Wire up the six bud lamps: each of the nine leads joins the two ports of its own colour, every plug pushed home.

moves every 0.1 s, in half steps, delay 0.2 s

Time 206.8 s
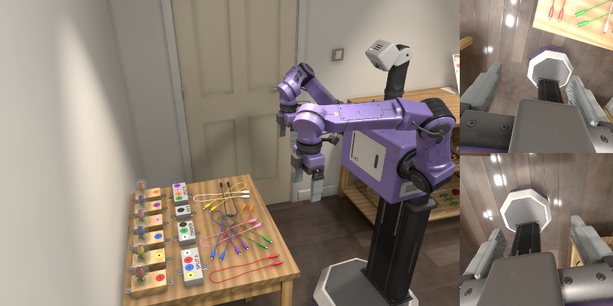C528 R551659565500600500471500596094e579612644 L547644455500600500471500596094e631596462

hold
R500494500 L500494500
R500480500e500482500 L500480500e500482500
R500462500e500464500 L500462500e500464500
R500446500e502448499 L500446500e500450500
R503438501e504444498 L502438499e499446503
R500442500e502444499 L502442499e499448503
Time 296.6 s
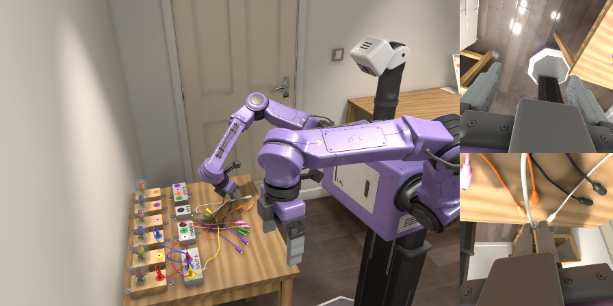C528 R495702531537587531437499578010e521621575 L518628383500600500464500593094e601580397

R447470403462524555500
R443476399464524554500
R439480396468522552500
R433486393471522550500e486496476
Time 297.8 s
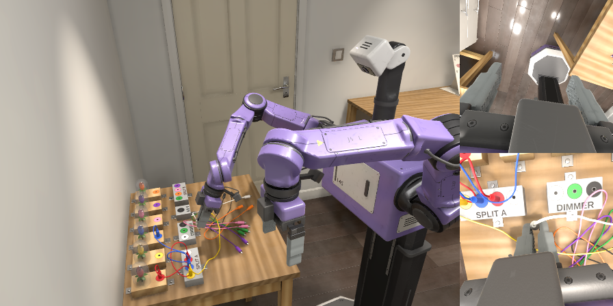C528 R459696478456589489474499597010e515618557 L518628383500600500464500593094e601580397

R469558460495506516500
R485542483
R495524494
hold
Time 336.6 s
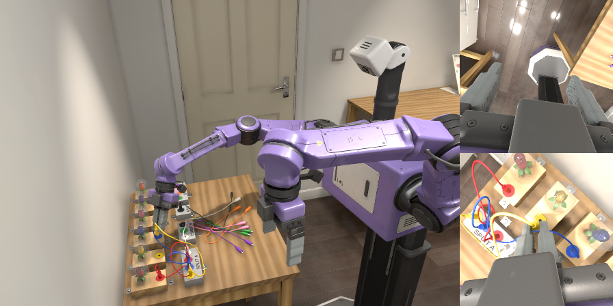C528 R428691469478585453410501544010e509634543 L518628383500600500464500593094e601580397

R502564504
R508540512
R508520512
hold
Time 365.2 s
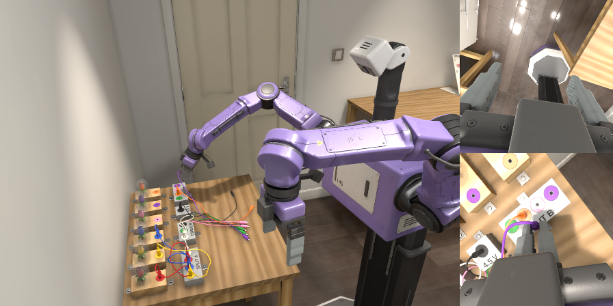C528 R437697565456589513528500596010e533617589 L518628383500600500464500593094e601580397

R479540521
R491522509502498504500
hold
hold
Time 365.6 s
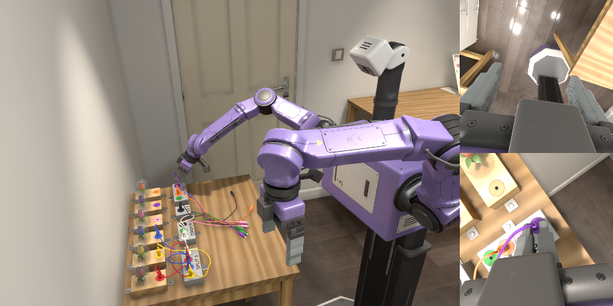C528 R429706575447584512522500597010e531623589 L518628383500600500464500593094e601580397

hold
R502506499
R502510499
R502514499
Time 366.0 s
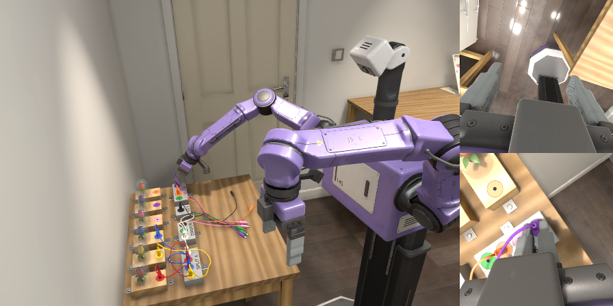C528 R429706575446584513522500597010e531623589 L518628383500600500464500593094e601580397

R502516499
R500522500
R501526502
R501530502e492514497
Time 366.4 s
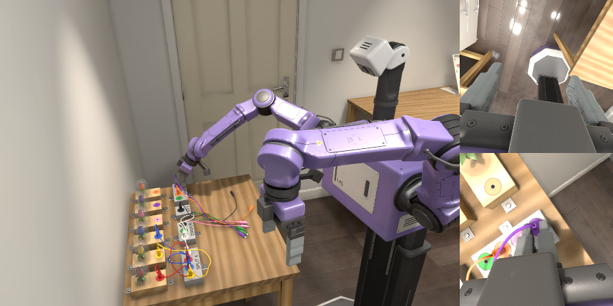C528 R429709575446584513522500597010e530623588 L518628383500600500464500593094e601580397

R501532502500500500500
R501532502
hold
hold
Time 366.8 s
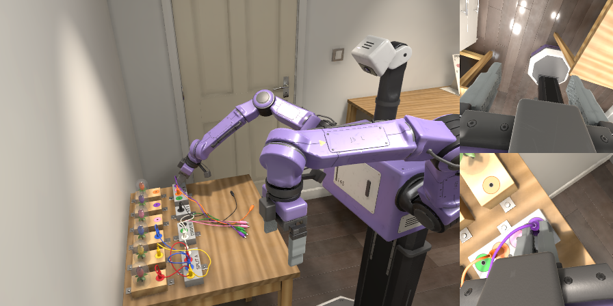C528 R429711575445582513522499597010e529624588 L519628383499600500464500593094e601580397

hold
hold
R500510504499500498500
R500500504500500500511
R500498504
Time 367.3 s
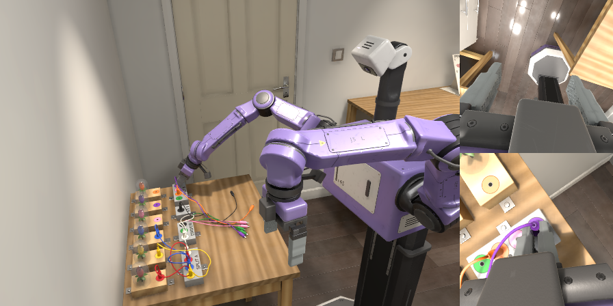C528 R429711575444582513522499597010e529624588 L519628383499600500464500593094e601580397

hold
hold
R504492498
R513472494499500498500
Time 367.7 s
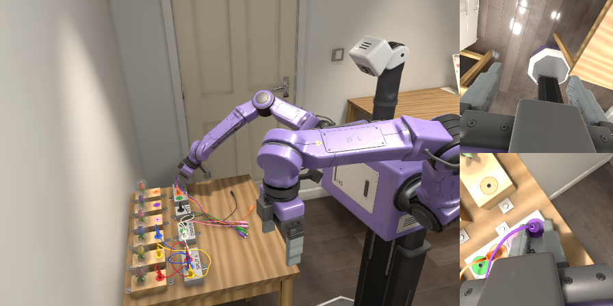C528 R429711576444582513522499597021e530624588 L518628383500600500464500593094e601580397

R529450486499500494500
R554430469496500484500
R577422448495498471500e540476527
R595430426491498460500
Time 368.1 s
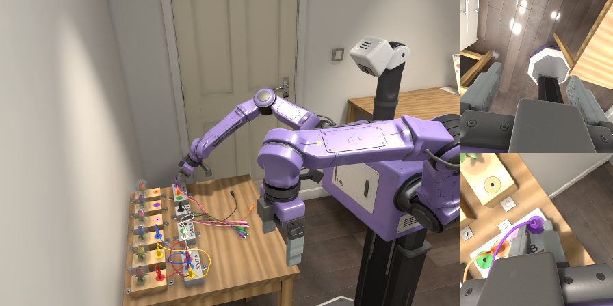C528 R432705574446583513522499597021e534622592 L518628383500600500464500593094e601580397

R607448411489498447515
R610468403488498441500e493458472
R611482400488496435500e480460461
R611490400487496433500e470468453
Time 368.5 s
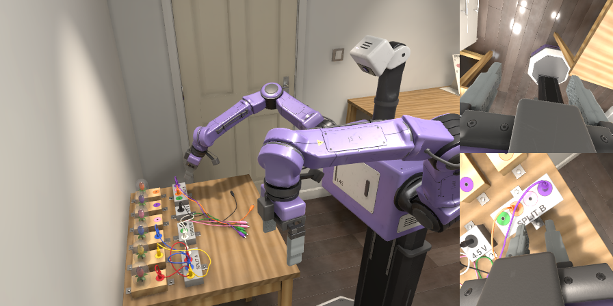C528 R445695564462592509522500598036e538618593 L519628383500600500464500593094e601580397

R611496400486498431500e462474445
R607502402485498429500e456484439
R604506404486498427500e451494433
R602510404486498427500e444506427
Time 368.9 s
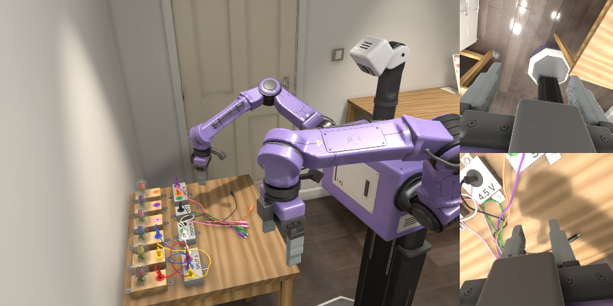C528 R466693545504600500520499598036e532611583 L518628383500600500464500593094e601580397

R598514404485498425500e444518427
R597524407485498425500e441534427
R592534412486498427500
R581548421487498433500
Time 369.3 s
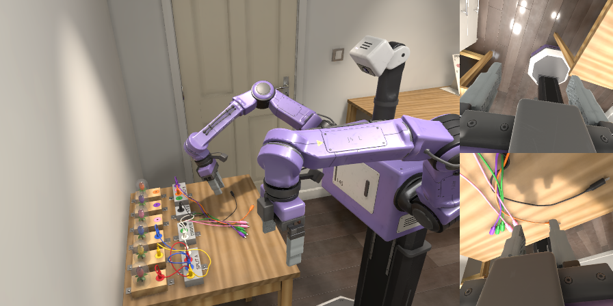C528 R483695528546589492519499598036e523613571 L518628383500600500464500593094e601580397

R568560435488498441500
R547568454491500455500
R529564472494500470500
R513544487
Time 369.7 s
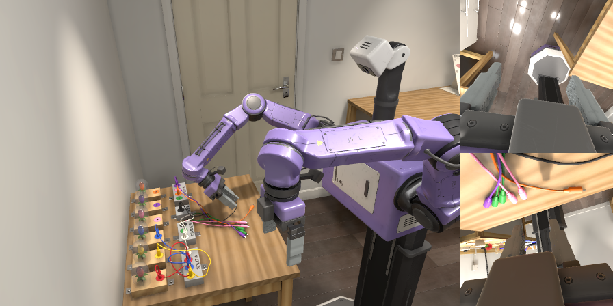C528 R497703515576564487517500599036e514623559 L518628383500600500464500593094e601580397

R506522495
hold
hold
hold
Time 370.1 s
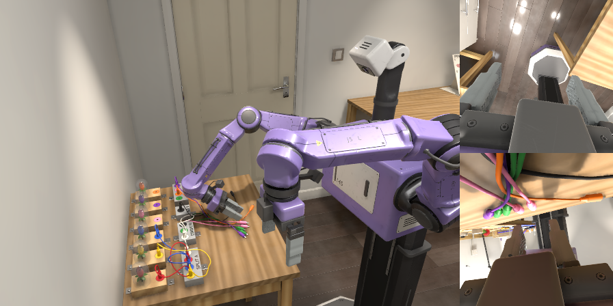C528 R499710513582556486517500599036e511629556 L518628383500600500464500593094e601580397

R504508500500500500483
R509518500
R512530501503500501500
R512534501
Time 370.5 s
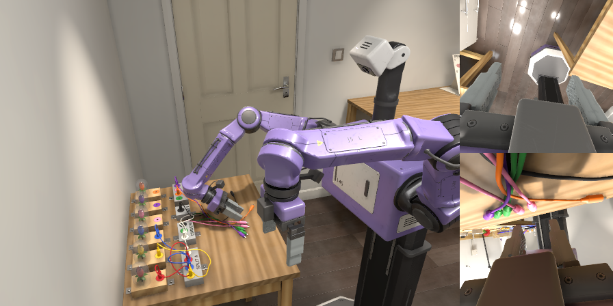C528 R499711513581556486517500599019e511629556 L518628383500600500464500593094e601580397

R509534500
R504528500e498518501
hold
R500508500
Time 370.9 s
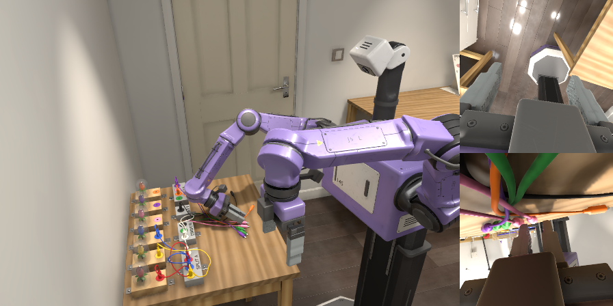C528 R501717513581557487517499599019e511632555 L518628383500600500464500593094e601580397

hold
hold
hold
R500502500500500500481
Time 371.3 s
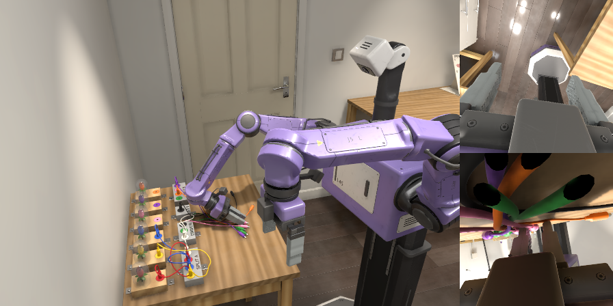C528 R501718513581557487517499599019e511633555 L519628383500600500464500593094e601580397

hold
hold
hold
hold
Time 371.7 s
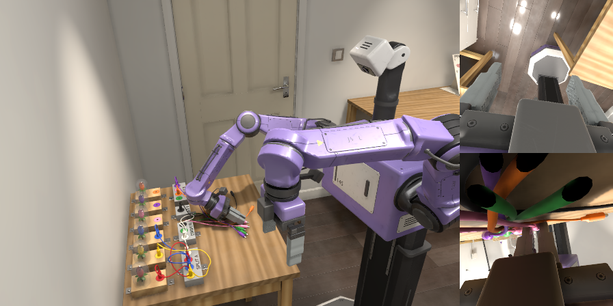C528 R501718513581557487517499599010e511633555 L518628383500600500464500593094e601580397

hold
R495478503501498511500
R485454510502496521500
R465434524503494537500
R447428542505490547500
R429430555505488555500e542424553
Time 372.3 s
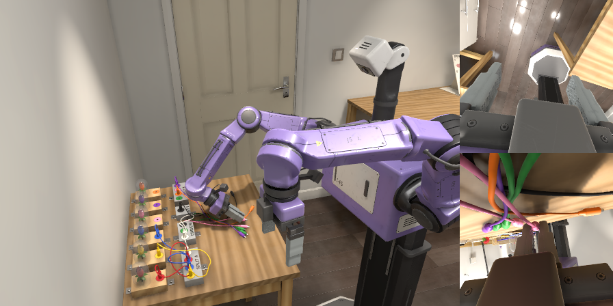C528 R499712514575565489515500599010e513625559 L518628383500600500464500593094e601580397

R416438564505486560500e544438556
R407448569506486562500e545454558
R402454573504486561500
R401460574504486561500
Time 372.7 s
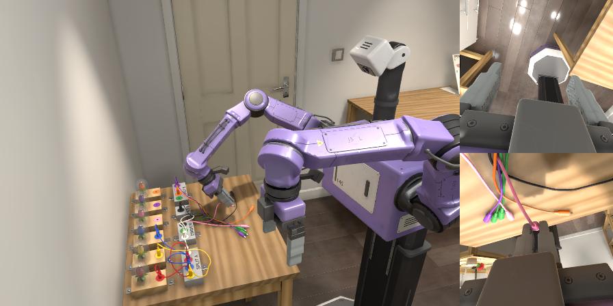C528 R485701525549587496508500600010e520614568 L518628383500600500464500593094e601580397

R402462576502484562500
R402468576501484560500e543500564
R400472577499484561500e541516569
R398478578496486560500
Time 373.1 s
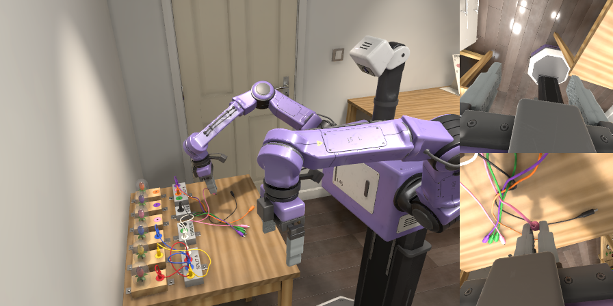C528 R468694538515599500498500600010e528611578 L518628383500600500464500593094e601580397

R397482580495486558500
R397488580494486559500
R394492579493486557500
R393500578493484557500e524564548
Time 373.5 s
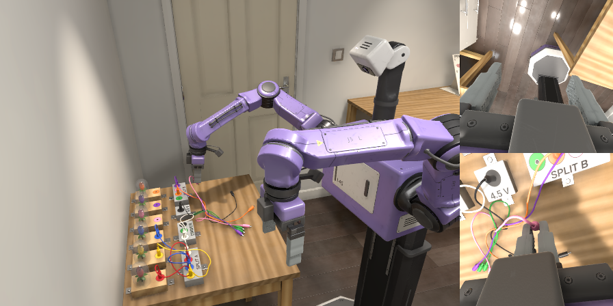C528 R451691552481598497490501599010e535616590 L518628383500600500464500593094e601580397

R393510573491486554500
R408538557493490544500
R427566537495494531500
R454578516498496519500
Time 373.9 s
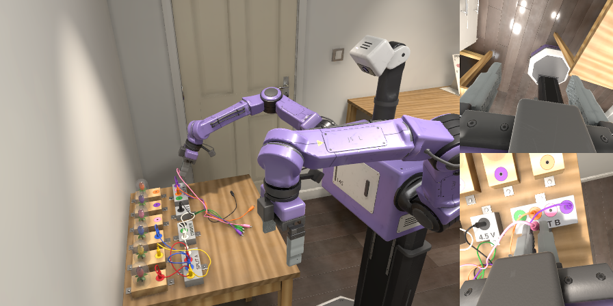C528 R433692564452587489481501598010e537626596 L518628383500600500464500593094e601580397

R479574506
R504552504
R523534506
R525516505
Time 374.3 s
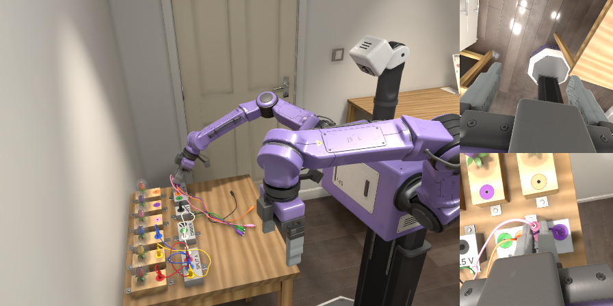C528 R428704566445583488479500598010e534629593 L518628383500600500464500593094e601580397

hold
hold
hold
hold
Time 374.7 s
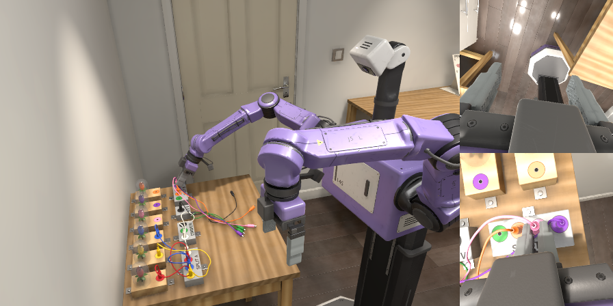C528 R431706567445583488479500598010e536630595 L519628383500600500464500593094e601580397

hold
R500482500
R496462500
R487448497
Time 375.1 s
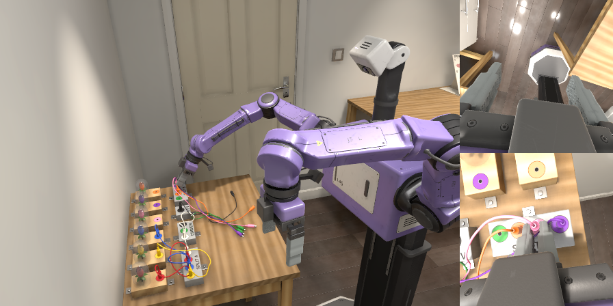C528 R431706567445583488479500598010e536630596 L518628383500600500464500593094e601580397

R480450496e495492494
R469470495
R463498494
R469530495
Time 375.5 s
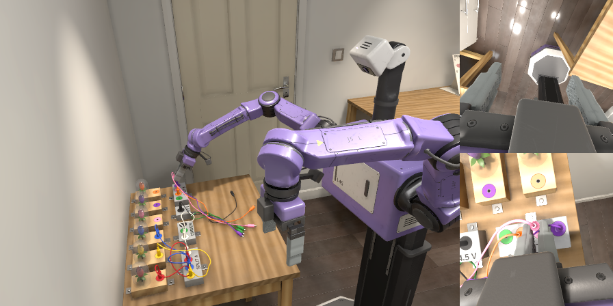C528 R428698566446583488479500598010e535628595 L519628383500600500464500593094e601580397

R483550497
R505550502
R521534505
R531516509
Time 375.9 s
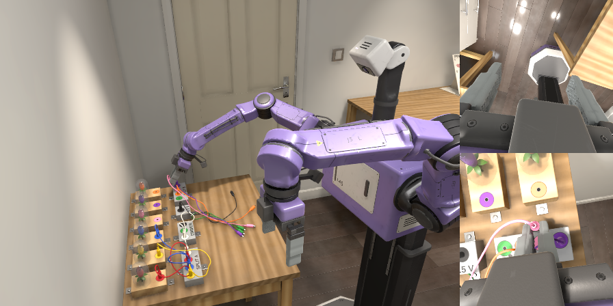C528 R424704566446583488479500598010e530628590 L518628383500600500464500593094e601580397

R533506508
R530502505
R521502503
hold
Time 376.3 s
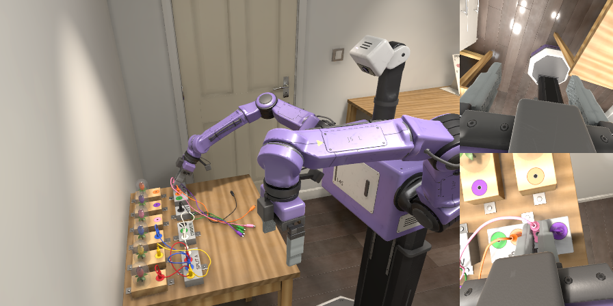C528 R429706567445583488479500598010e534629594 L518628383500600500464500593094e601580397

hold
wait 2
R502502499
R502506499
R502512499
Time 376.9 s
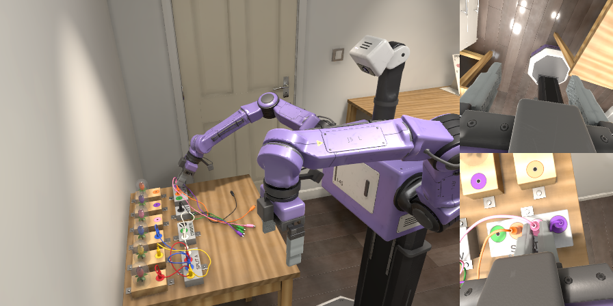C528 R431707567445583488479500598010e536630595 L518628383500600500464500593094e601580397

R500516500
R500520500
R501524502
R500530500
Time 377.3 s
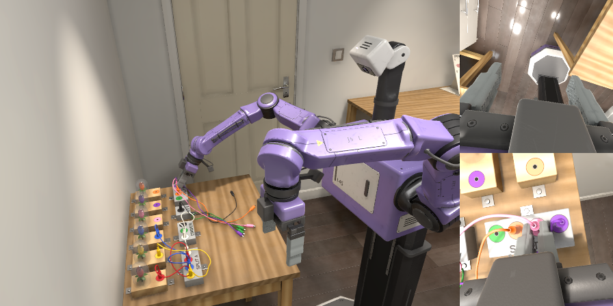C528 R431709567445583488479500598010e535630595 L518628383500600500464500593094e601580397

R500532500500500500500
R500532500
hold
R501522502
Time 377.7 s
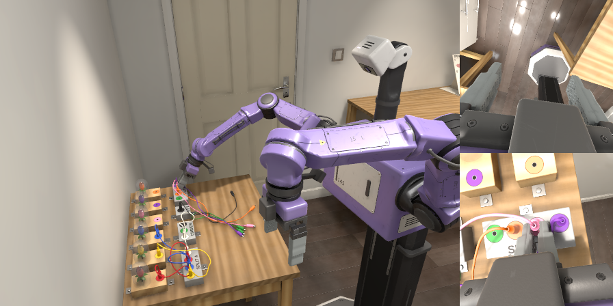C528 R431711567443581488479500598010e534630594 L519628383499600500464500593094e601580397

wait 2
R500510500499500498500
R500502500498500501511
R500500500
hold
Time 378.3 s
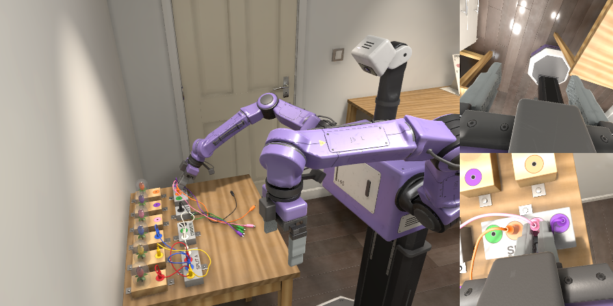C528 R431711567443581488479500598010e534630594 L519628383499600500464500593094e601580397

hold
R504492498
R514474497501502497500e520506517
R528450493502504495500
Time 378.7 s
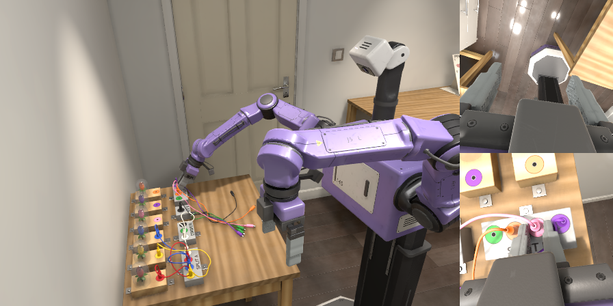C528 R431711567443581487479500598021e535630595 L518628383500600500464500593094e601580397

R551430477504512485500
R571422458503520474500
R585430433504530462500
R593448418505538451515
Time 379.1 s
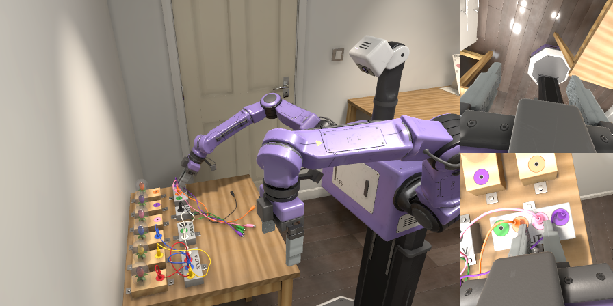C528 R436703565447584490483501599021e541630599 L518628383500600500464500593094e601580397

R594468406504542445500
R593480400500544442500e452410417
R591490396495544440500e452436417
R590494397489544438500
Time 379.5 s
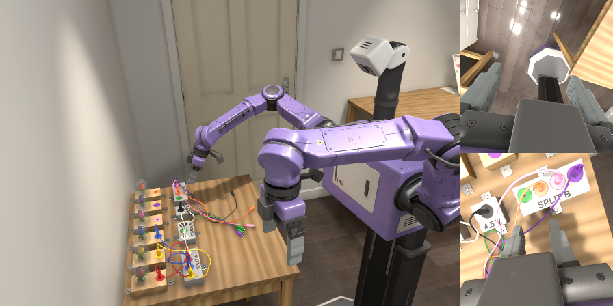C528 R451694551471596501506501600036e536615590 L518628383500600500464500593094e601580397

R588500398485542438500
R586502399480542438500
R583506398476540438500e466504454
R582508401472540440500e469520469
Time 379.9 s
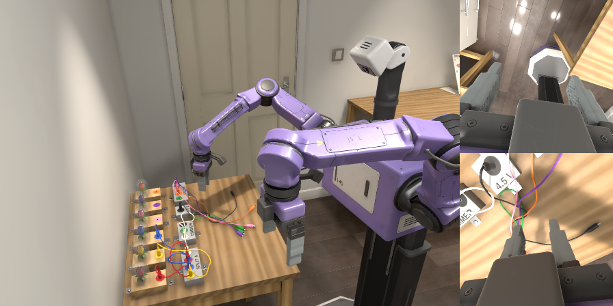C528 R465693536501600499528501596036e530610580 L518628383500600500464500593094e601580397

R581512402468540440500e472534485
R578516405464540442500
R576522406459538444500
R572532411458538447500
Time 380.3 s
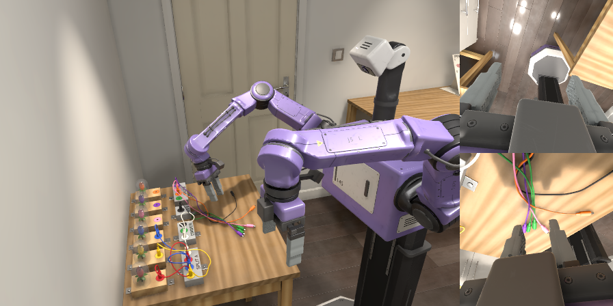C528 R479694519533592480551501586036e525611574 L518628383500600500464500593094e601580397

R564544421458536452500
R554556433462532459500
R537564453470524470500
R521562471479518481500
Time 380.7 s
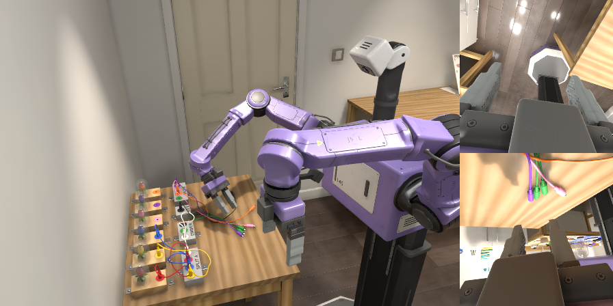C528 R491699503551571451569501573036e521620575 L518628383500600500464500593094e601580397

R509544487488510490500
R504522494494506496500
hold
hold
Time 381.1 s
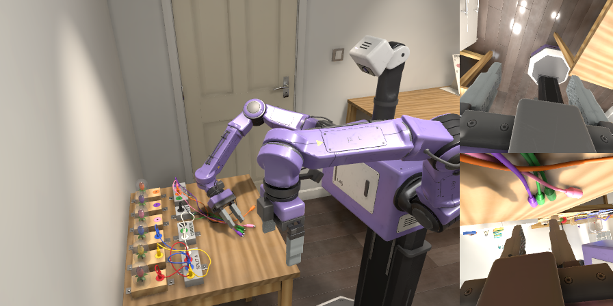C528 R496710497553555436577500564036e519630575 L518628383500600500464500593094e601580397

hold
R500502496495500507486
R497502490490500512500
R497502486485500519500
